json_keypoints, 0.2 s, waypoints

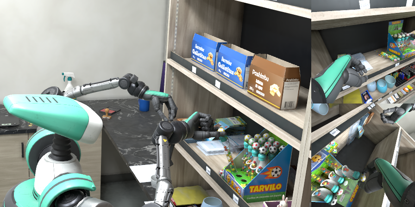R 518 -141 192, 95 -30 -4, 30 95 -3, 9, tips 15 31 124, 15 64 126, 7 45 62, -10 43 56, -22 42 51. L 471 196 124, 20 -56 -81, -95 10 -30, 5, tips 15 -37 125, 21 -57 125, 4 -57 125, -13 -57 122, -28 -60 109. Base. Camera -201 -1465 745, 33 89 -30, 94 -33 5
{"right": {"points": [403.9, -105.1, 196.6, 513.9, -155.1, 192.7, 522.5, -127.8, 192.0], "thumb": [14.7, 30.6, 124.3], "index": [15.1, 63.8, 125.5], "middle": [6.8, 44.6, 62.3], "ring": [-9.9, 43.1, 55.6], "little": [-21.7, 41.8, 51.1]}, "left": {"points": [447.6, 263.2, 221.0, 459.4, 197.5, 120.5, 483.3, 195.0, 128.1], "thumb": [14.7, -36.8, 124.5], "index": [21.2, -57.1, 125.2], "middle": [4.1, -56.7, 125.1], "ring": [-12.5, -57.2, 121.8], "little": [-27.8, -59.6, 109.4]}, "base": [0.0, 0.0, 0.000]}

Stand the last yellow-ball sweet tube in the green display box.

{"right": {"points": [427.3, -115.2, 218.1, 538.4, -156.0, 196.0, 543.5, -136.7, 195.0], "thumb": [15.4, 38.7, 122.2], "index": [16.3, 54.3, 122.9], "middle": [6.8, 44.7, 62.3], "ring": [-10.0, 43.4, 55.4], "little": [-21.3, 41.8, 51.1]}, "left": {"points": [447.9, 263.3, 220.8, 459.7, 197.6, 120.3, 483.7, 195.1, 127.9], "thumb": [14.6, -36.7, 124.1], "index": [21.2, -57.2, 125.2], "middle": [4.1, -56.9, 125.2], "ring": [-12.5, -57.1, 121.8], "little": [-27.8, -59.4, 109.4]}, "base": [-0.1, 0.0, 0.000]}
